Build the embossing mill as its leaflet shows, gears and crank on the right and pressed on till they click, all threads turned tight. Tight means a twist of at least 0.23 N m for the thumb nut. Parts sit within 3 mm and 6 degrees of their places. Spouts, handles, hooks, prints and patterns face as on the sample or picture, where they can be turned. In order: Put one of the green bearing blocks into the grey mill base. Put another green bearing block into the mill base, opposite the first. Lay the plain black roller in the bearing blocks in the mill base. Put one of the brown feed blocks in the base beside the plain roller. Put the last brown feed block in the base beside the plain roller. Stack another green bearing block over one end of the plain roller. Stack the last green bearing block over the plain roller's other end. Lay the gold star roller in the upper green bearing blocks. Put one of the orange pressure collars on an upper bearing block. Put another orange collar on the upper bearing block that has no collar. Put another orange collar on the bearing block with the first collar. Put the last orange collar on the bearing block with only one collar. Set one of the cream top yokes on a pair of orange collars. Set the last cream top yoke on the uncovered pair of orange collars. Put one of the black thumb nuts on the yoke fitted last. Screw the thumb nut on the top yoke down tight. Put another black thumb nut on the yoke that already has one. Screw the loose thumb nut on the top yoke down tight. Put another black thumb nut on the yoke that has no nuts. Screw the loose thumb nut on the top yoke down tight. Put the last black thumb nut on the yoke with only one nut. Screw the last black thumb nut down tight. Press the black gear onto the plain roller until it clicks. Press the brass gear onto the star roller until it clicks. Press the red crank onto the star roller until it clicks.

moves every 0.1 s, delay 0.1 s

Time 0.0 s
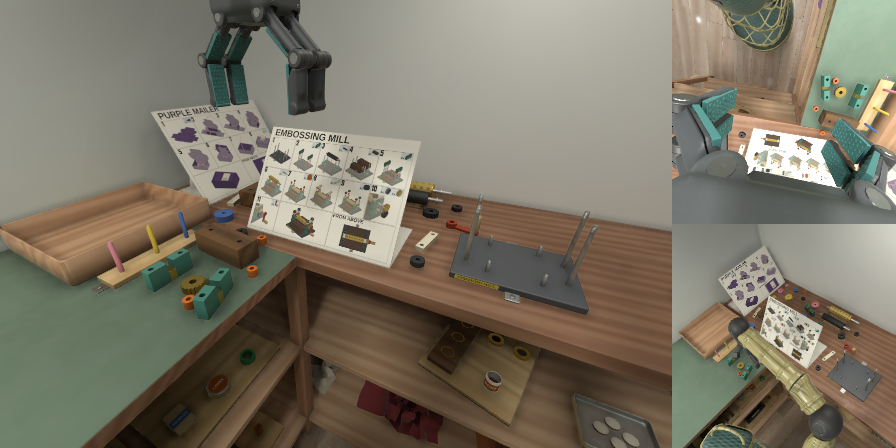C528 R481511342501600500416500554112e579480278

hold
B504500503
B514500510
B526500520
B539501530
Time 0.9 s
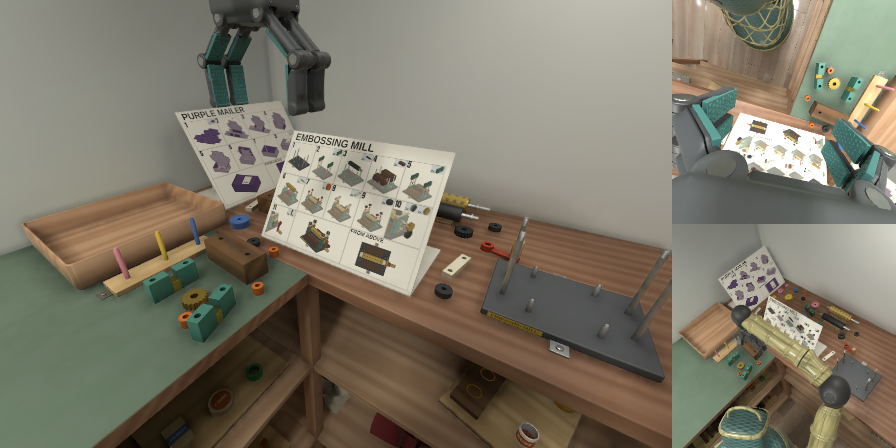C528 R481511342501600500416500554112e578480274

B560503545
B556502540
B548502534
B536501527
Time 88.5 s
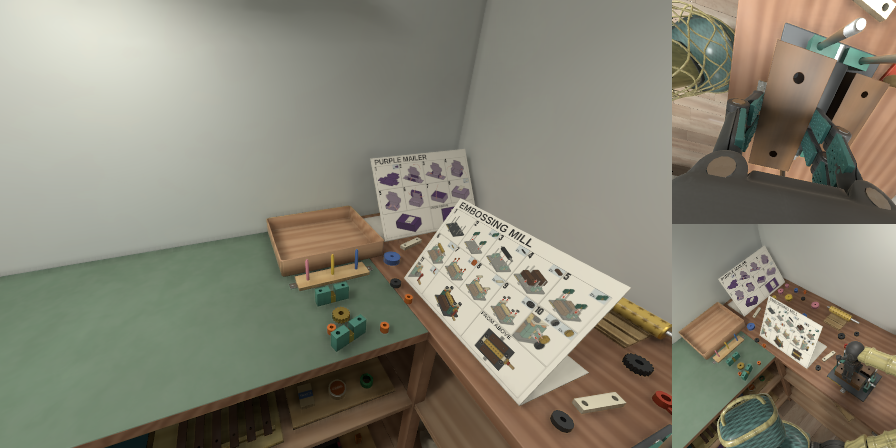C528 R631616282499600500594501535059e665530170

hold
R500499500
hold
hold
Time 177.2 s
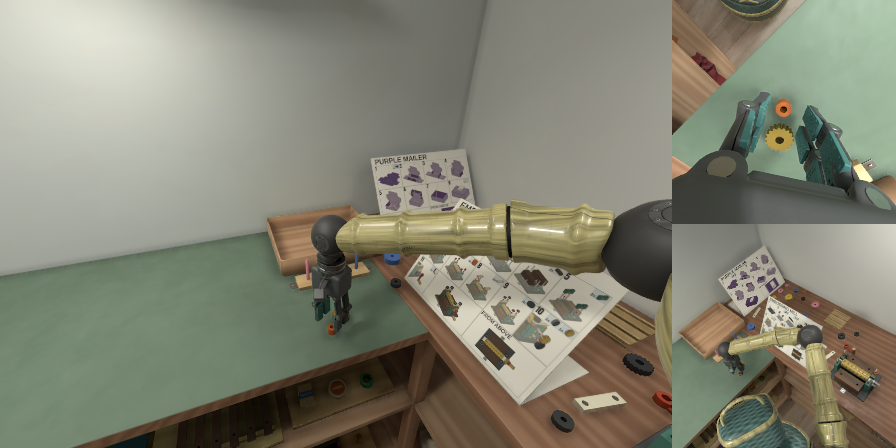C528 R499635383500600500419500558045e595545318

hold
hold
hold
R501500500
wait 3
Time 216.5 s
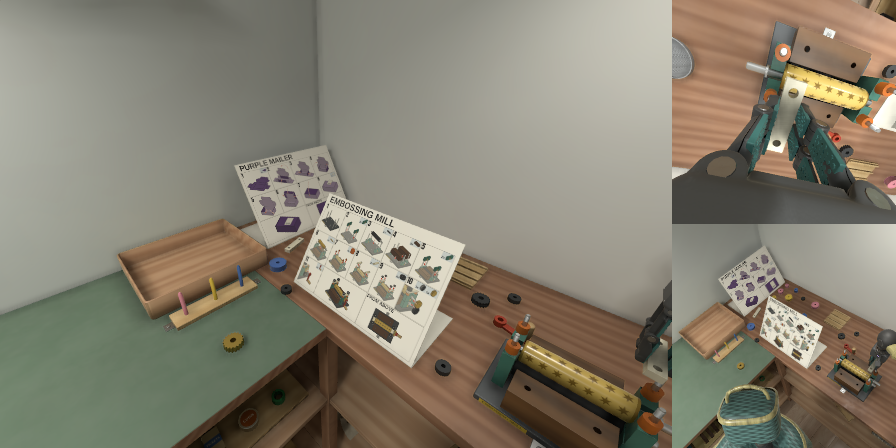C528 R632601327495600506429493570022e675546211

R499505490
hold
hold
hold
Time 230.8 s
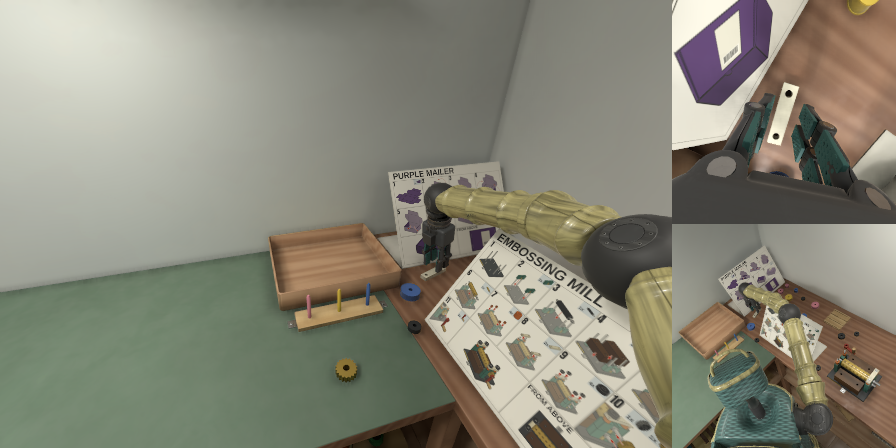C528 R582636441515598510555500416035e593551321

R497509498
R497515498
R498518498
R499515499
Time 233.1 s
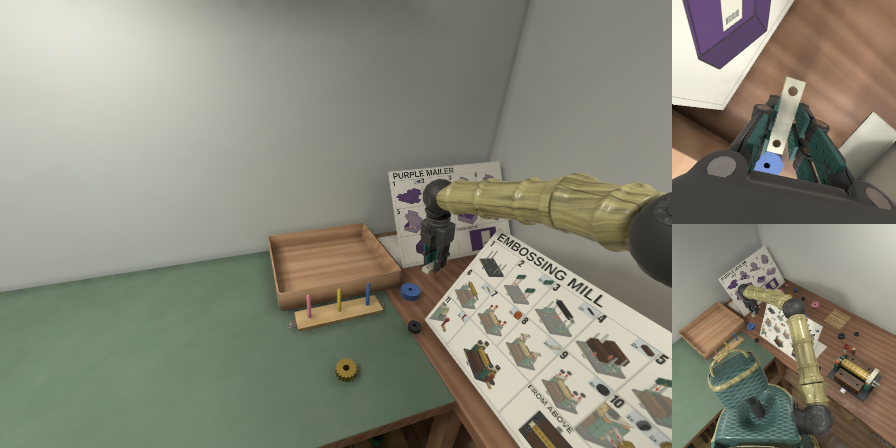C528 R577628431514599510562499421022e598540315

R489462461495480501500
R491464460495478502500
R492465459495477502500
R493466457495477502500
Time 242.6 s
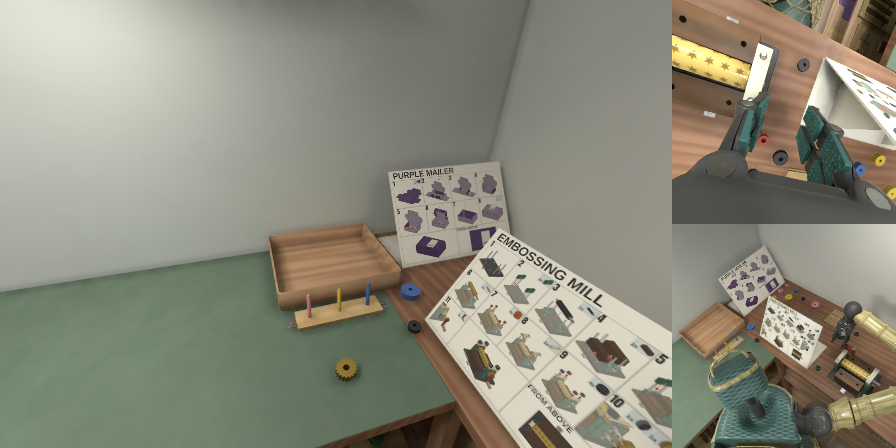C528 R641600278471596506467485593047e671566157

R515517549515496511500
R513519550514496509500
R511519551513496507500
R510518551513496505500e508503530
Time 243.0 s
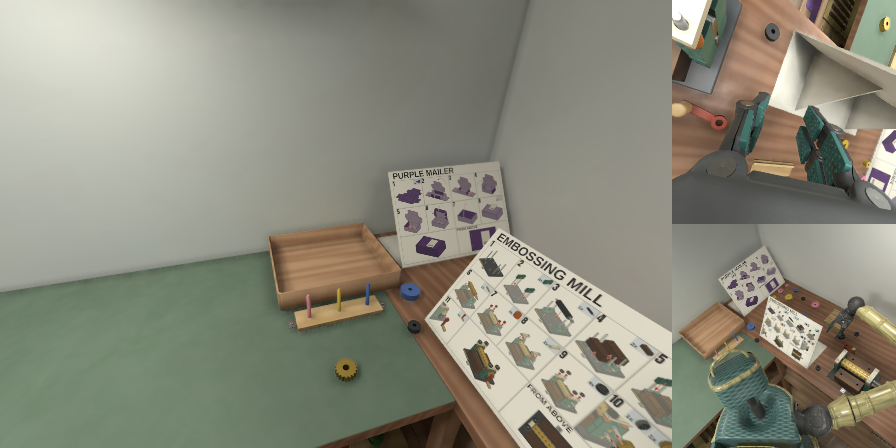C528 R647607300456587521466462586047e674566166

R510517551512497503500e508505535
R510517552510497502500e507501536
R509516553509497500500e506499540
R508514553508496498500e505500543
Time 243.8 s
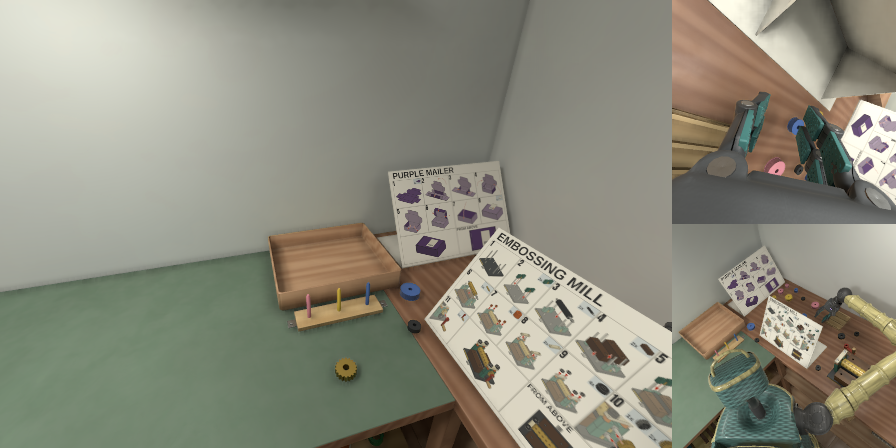C528 R656619344452580535456444570047e679565201

R508512553501496489500
R508512553500496488500
R508511553499496486500
R508511553497497484500
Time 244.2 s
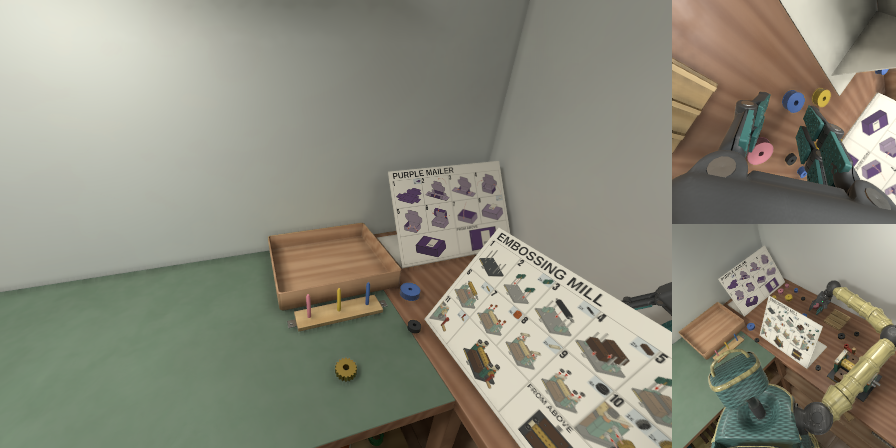C528 R660625367462587532443451566047e677563225

R508510553495497482500
R509510553494496481500
R509510553493496480500
R509510552492496480500
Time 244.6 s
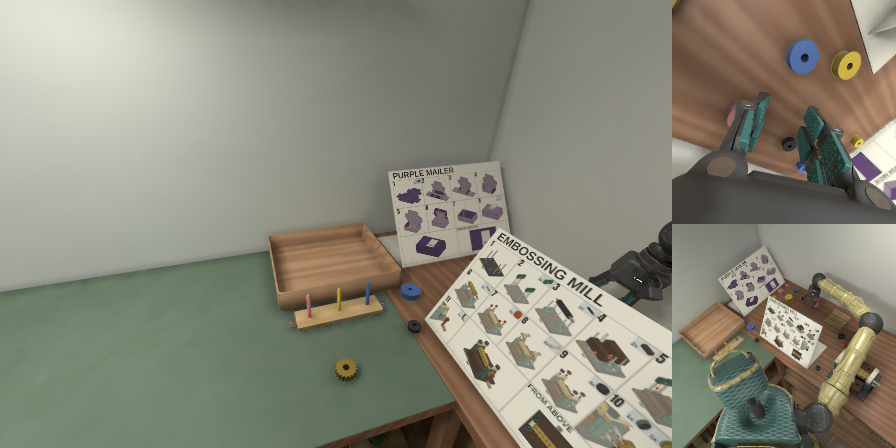C528 R664629389483596523430471565047e668559253

R508509550492497481500
R507509546493497484500
R506509537495498489500
R505509527498499493500
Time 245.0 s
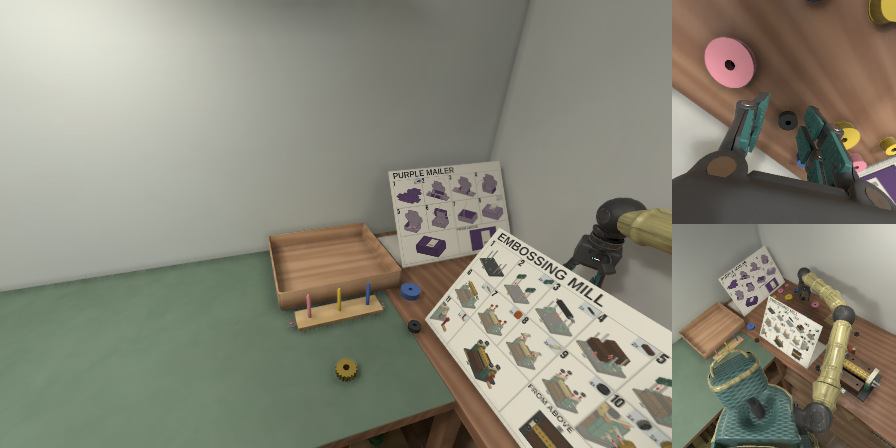C528 R668633410504599512422496563047e650559282

R503506517
R501504509
hold
hold
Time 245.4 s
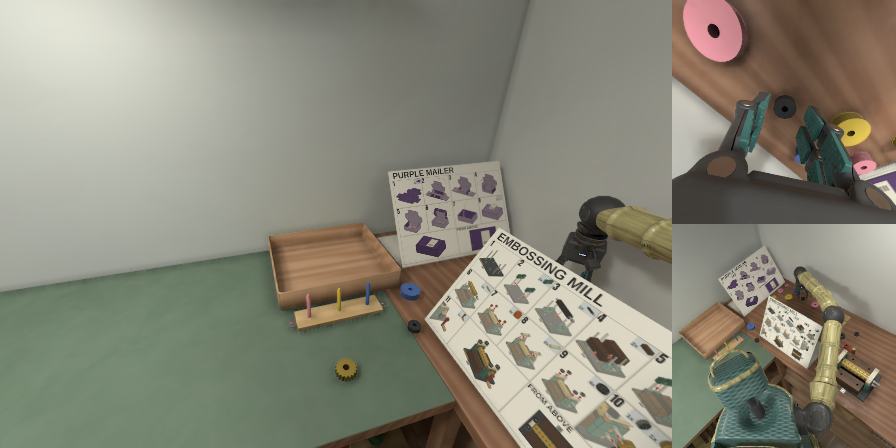C528 R669635417508599511422500563047e641564293

hold
hold
R500500500
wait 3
R500505500
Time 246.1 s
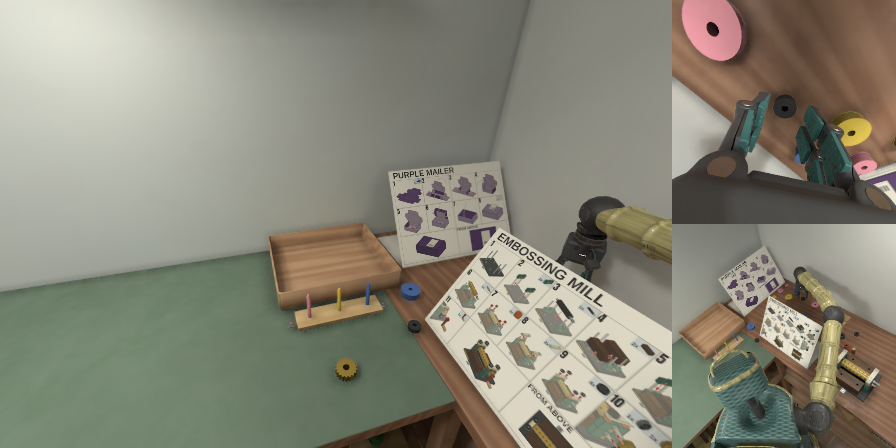C528 R669636416509599511422500563047e641564293

R500510500
R500516500
R499518500
R499515499
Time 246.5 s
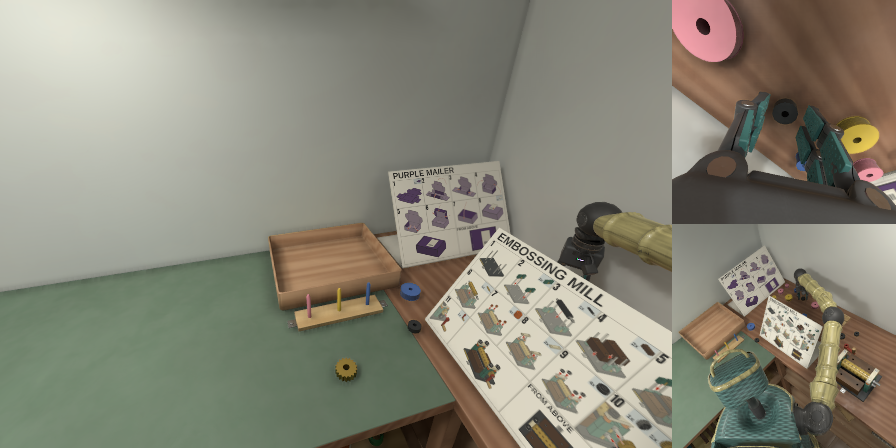C528 R669640417509599511422500563047e641566293

R499509500
R500503500
hold
R500501500500501500475
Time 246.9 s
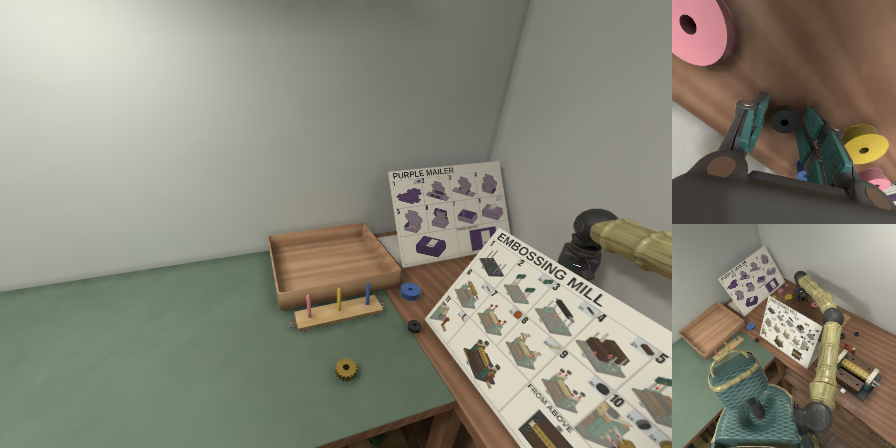C528 R669644416509599511422500563047e642568293

hold
R499501500500500500500
hold
hold
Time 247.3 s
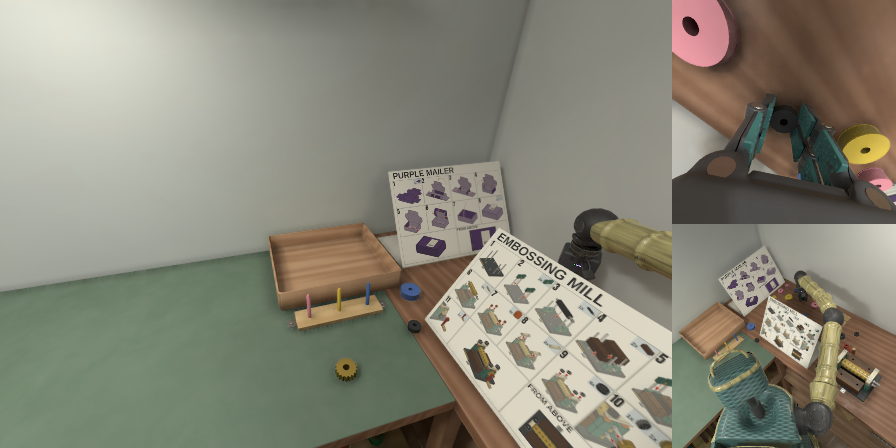C528 R669644416509599511422500563031e642568293

hold
R499498500
R499495499
R498489492500501500500
R496485482500503501500
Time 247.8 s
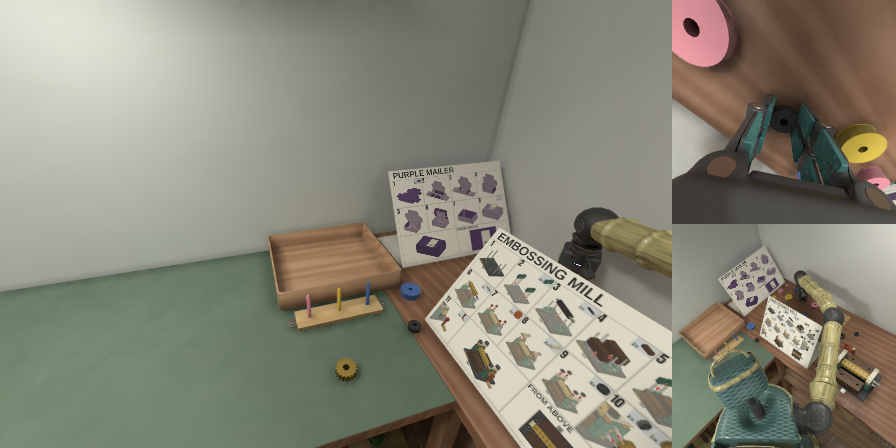C528 R669643416509599511422500563031e642567293

R494484469500507501500
R493485459500511502500e527471461
R492485452499516502500
R491484449499520503500
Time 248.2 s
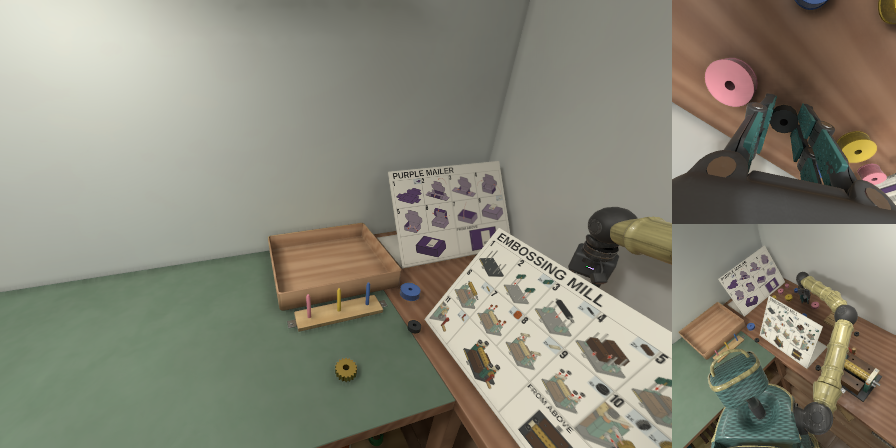C528 R666637401510599510431499573031e651558280

R491484448499522503500
R491483447499523503500
R491483447498523503500
R492482447498524503500
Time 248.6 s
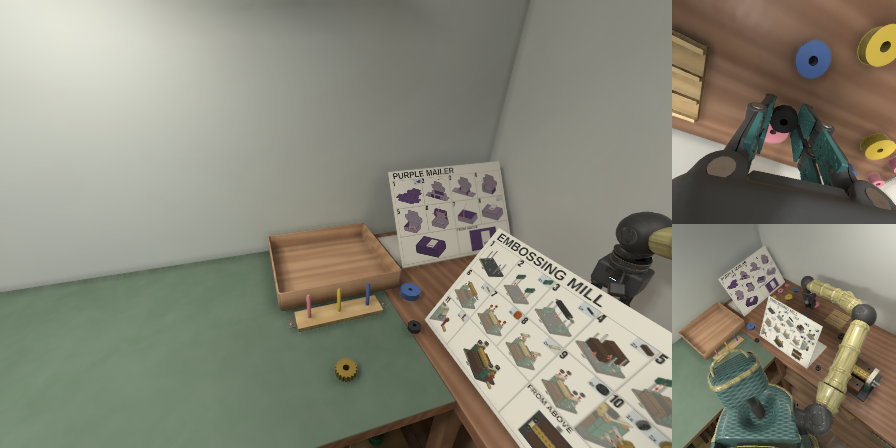C528 R663630379509599508458497591031e660546260

R492480448498524502500
R493479448498523502500
R493477449498523502500
R494476450498524502500
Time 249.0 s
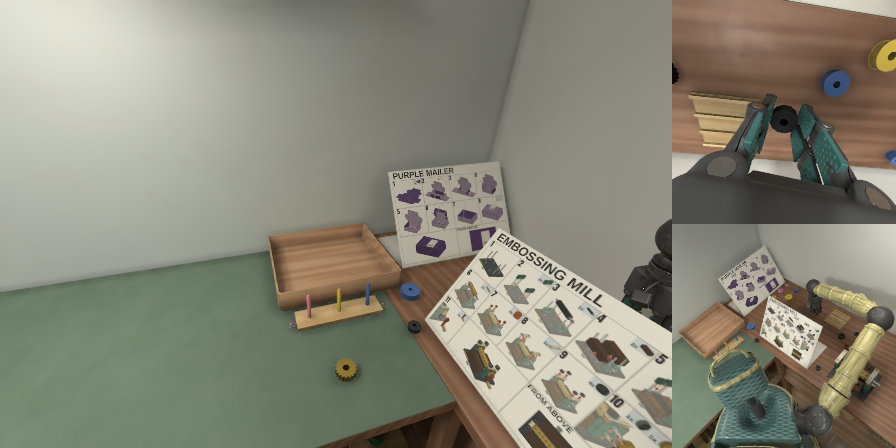C528 R659622357509600503492497600031e666537241

R494474450498524501500
R494474450498524501500
R494474450498524501500
R493476450498524501500
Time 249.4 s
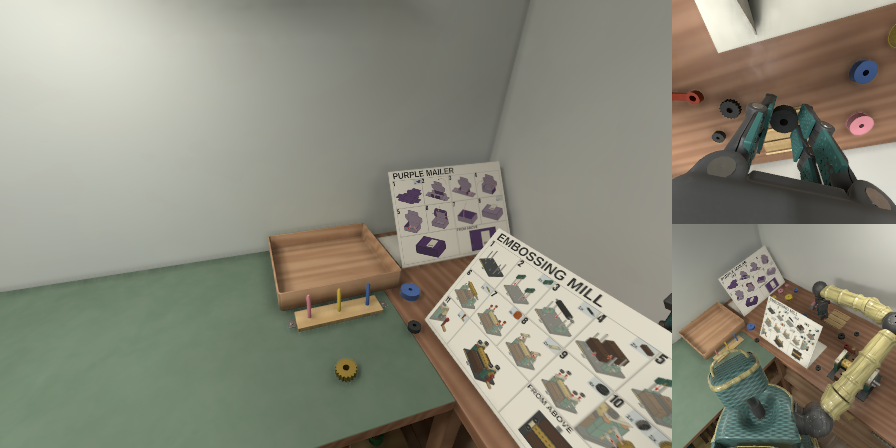C528 R657610333508600499531498595031e668529216

R492480449498524500500
R491483447498523500500
R490486446497524500500
R489489446497524500500
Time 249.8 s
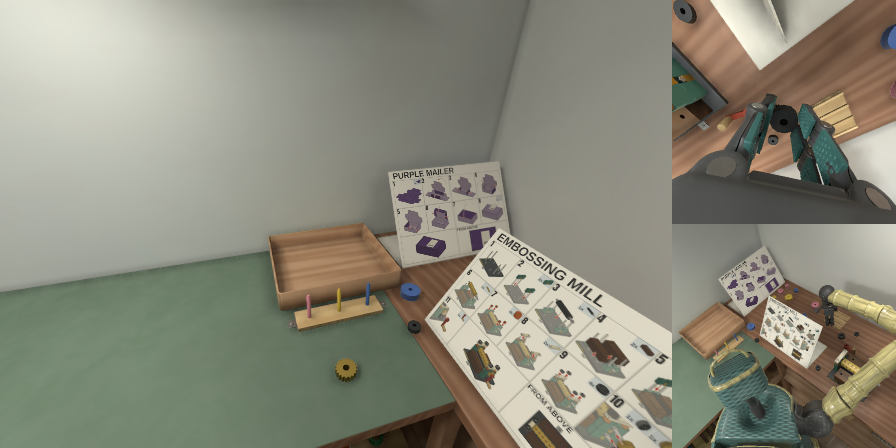C528 R654603313507600496558499582031e668527201

R489492446497524500500
R489494445497523499500
R488496444497523499500
R488497445497523499500
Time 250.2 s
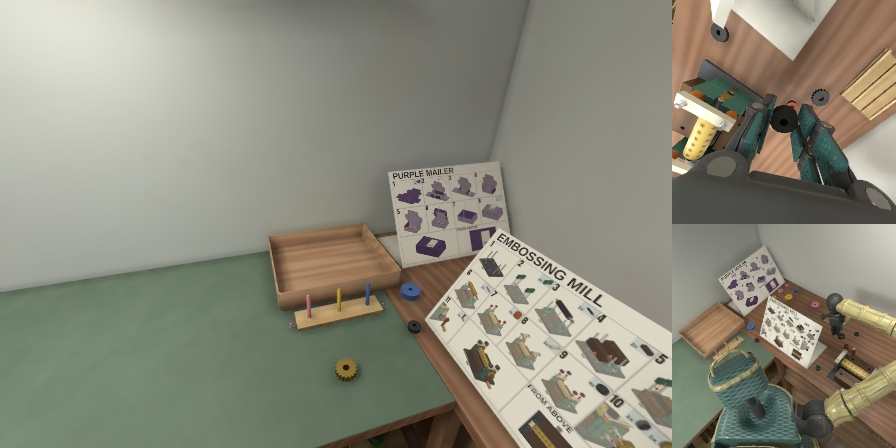C528 R648600287506599491585500553031e667532174

R489499449497520499500
R489501452498516499500
R491503460498510499500
R493504469498506500500
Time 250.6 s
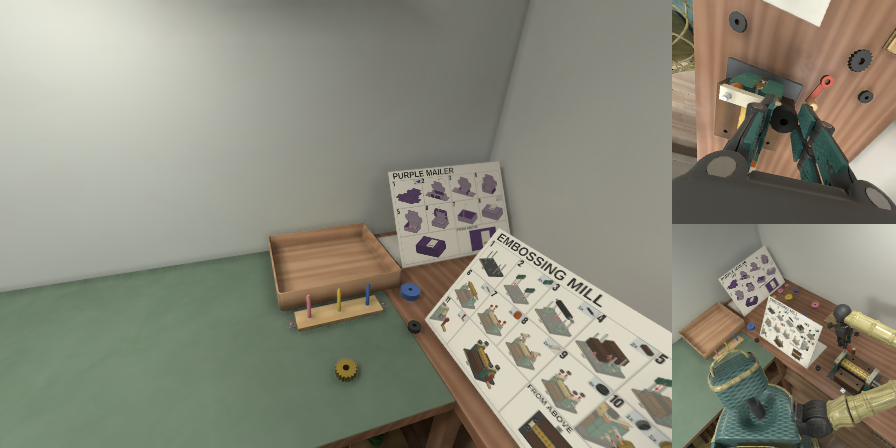C528 R644600268505599489594499533031e666542160

R495504481
R497502490
R499501496
hold
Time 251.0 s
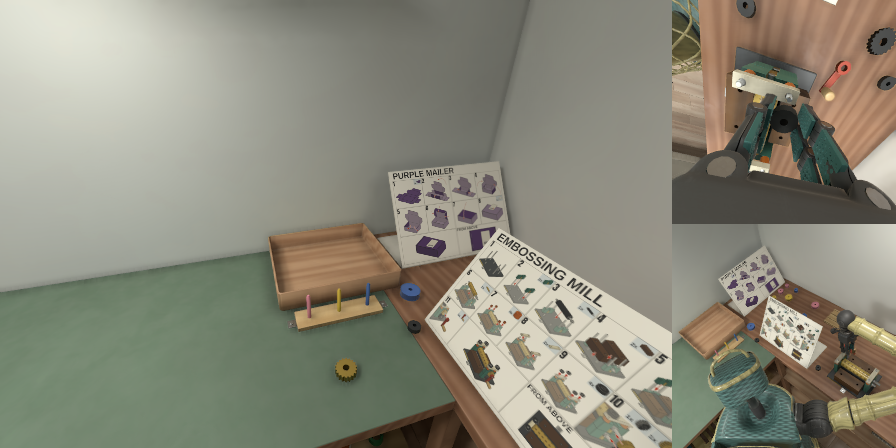C528 R642602261504599487595500530031e666551151

hold
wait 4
R499500502
R498500504
R498501505
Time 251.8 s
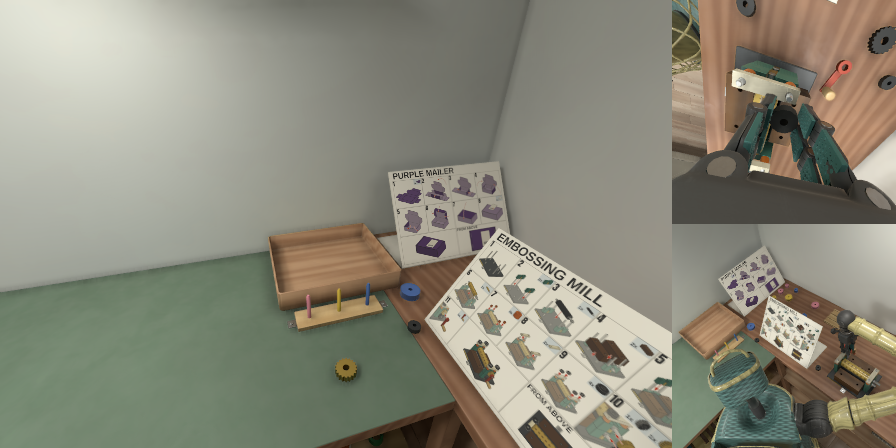C528 R642602261504599487595500530031e666551152

R498501505
R498501505
R498501506
R498501506499500499500
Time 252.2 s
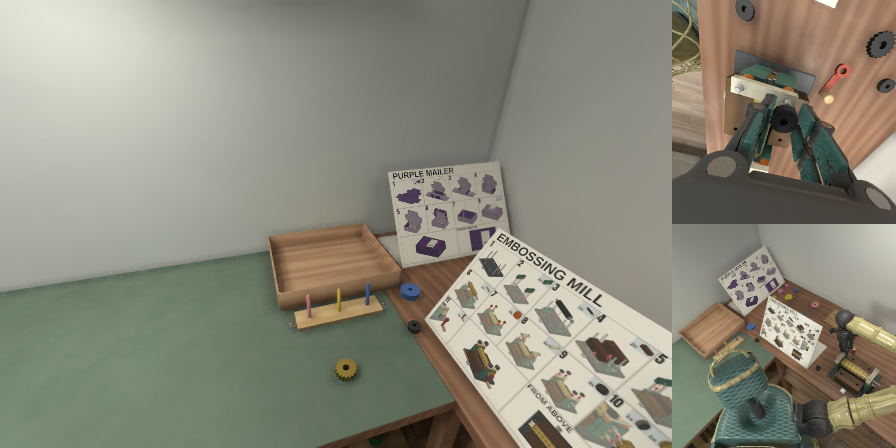C528 R642603263504599487595500530031e666547155

R498501506
R498503504e502500504
R499504501
R501505499
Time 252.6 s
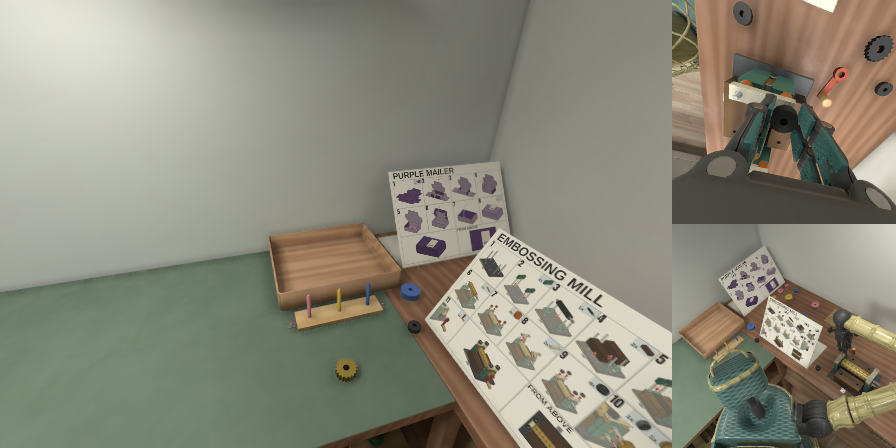C528 R641604265505599486595500530031e667546157

R501505499
R500505499
R499505500
R499505500
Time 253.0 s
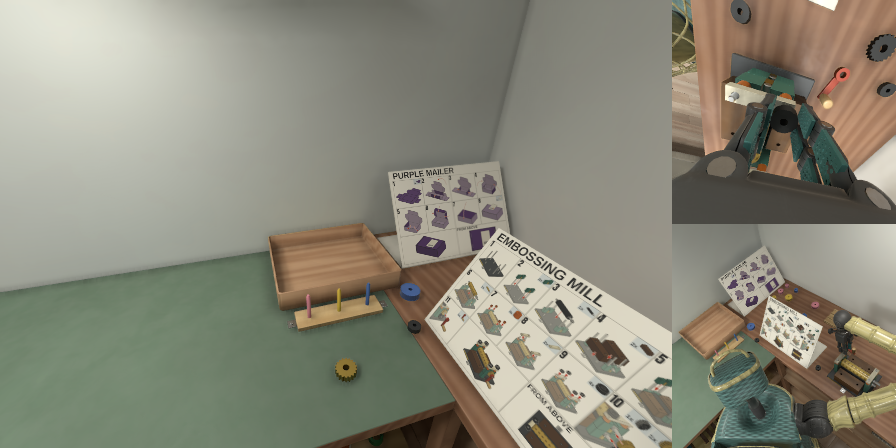C528 R642606265505599486595500530031e667547156

R499505500
R499504501
R500504500
R500505500
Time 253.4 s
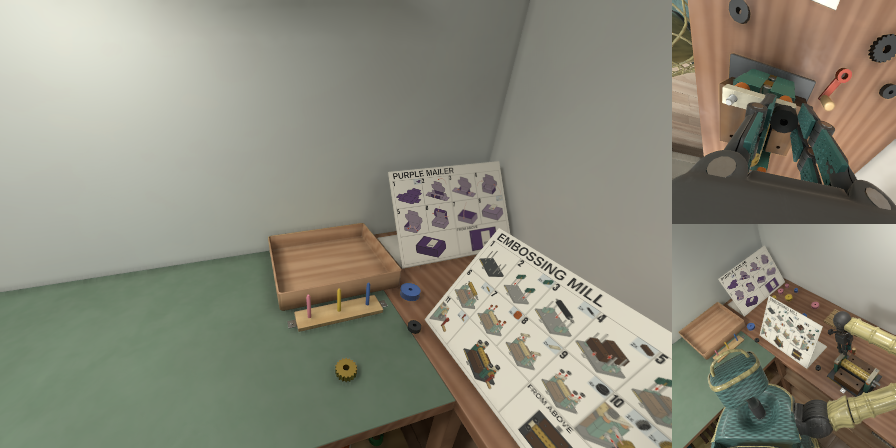C528 R641608265505599486595500530031e667547157

R500500501
R500500500
hold
hold
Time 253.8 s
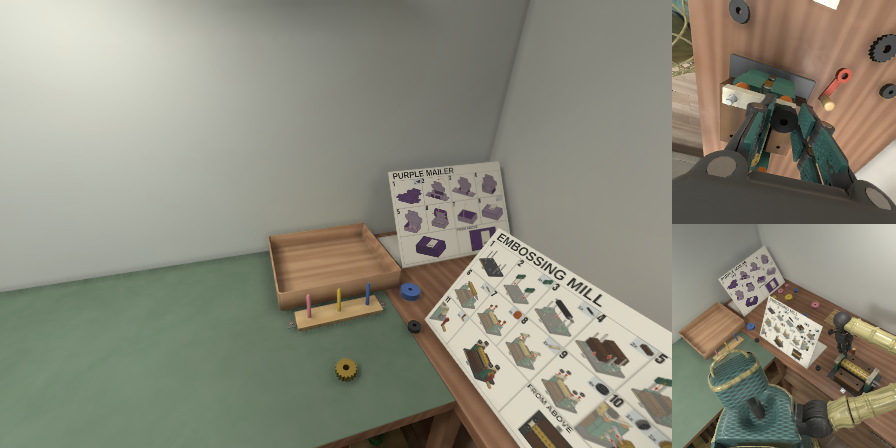C528 R641607265504599486595500530031e667547157

hold
hold
R500500500500500500510
R500500500500500500507
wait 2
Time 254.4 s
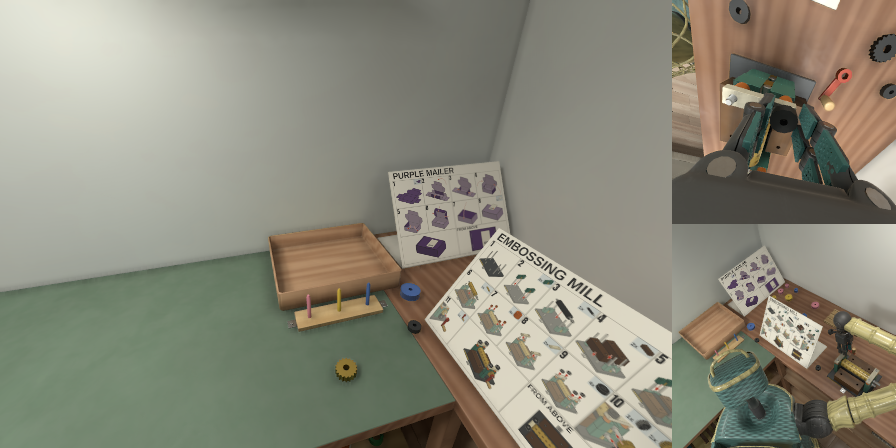C528 R642608265504599486595500530042e667547156

R499499500500500500503
R499500500502500500500
R499500500505500501500
R499500499507500502500
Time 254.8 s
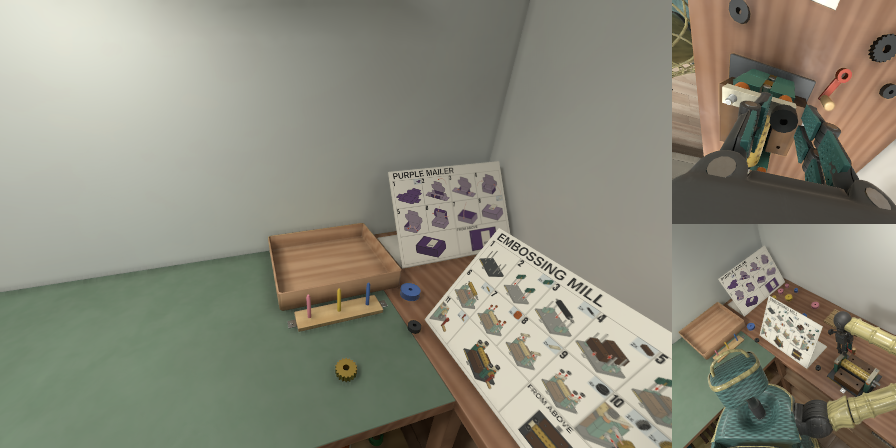C528 R642608265504599487595500530041e667548156

R500501499509500503500
R500501500507500502500
R500500500505501502497
R500500505e501507499
